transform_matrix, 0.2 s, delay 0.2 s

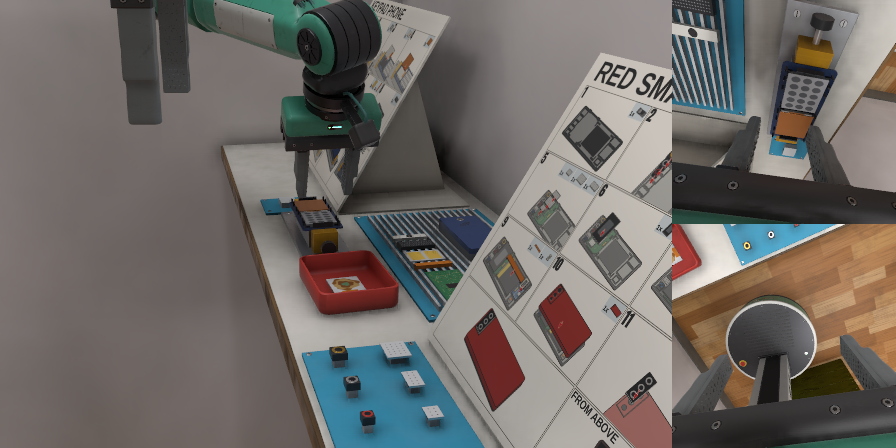R 368 -146 256, 0 0 -100, 0 -100 0, 110. L 485 242 71, -8 40 -91, -98 -19 0, 47. Camera 482 -724 356, 2 94 -33, 100 -2 0
right matrix: 1.000 0.000 -0.002 0.368 0.000 -1.000 -0.002 -0.146 -0.002 0.002 -1.000 0.256; gripper: 0.110
left matrix: 0.177 -0.981 -0.076 0.485 -0.895 -0.193 0.403 0.242 -0.410 -0.004 -0.912 0.071; gripper: 0.047

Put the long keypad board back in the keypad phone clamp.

right matrix: 1.000 -0.001 -0.003 0.368 -0.001 -1.000 -0.002 -0.146 -0.003 0.002 -1.000 0.256
left matrix: 0.189 -0.981 -0.048 0.541 -0.947 -0.195 0.255 0.163 -0.260 -0.003 -0.966 0.072
